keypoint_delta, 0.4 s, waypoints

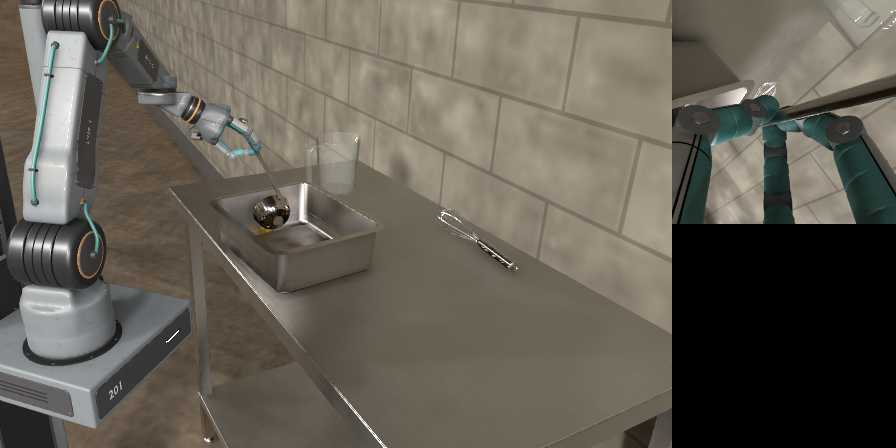R -181 423 1415, 80 55 23, 45 -81 38, 0, tips 0 -13 146, -1 2 143, -9 -4 145. Camera 604, 1 40 92, 100 -2 0

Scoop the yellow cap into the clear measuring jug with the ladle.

R487489519484530487517470514t497534473i492475486m536484464
